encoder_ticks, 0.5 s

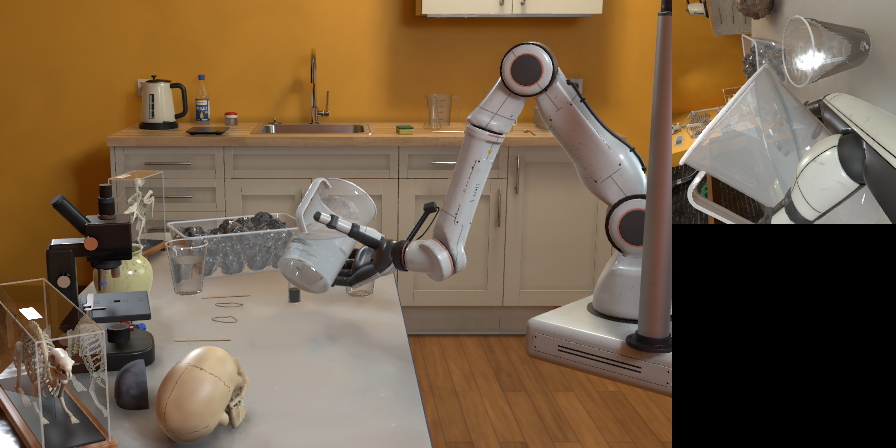R joints -28 31 132 38 -80 156, 669 263 177, 72 59 37, 65 -39 -65, 132, tips 14 -5 177, 29 155 171, 3 141 178, -18 144 173, -40 149 144. Torso joints 405. Camera -760 1622 604, 70 -69 -20, -70 -71 0
1728,2397,3546,2484,1137,3825,132,14,-5,177,29,155,171,3,141,178,-18,144,173,-40,149,144,405

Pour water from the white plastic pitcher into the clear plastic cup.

1726,2389,3547,2482,1149,3826,117,22,21,181,29,144,175,5,126,178,-18,139,173,-40,148,145,405
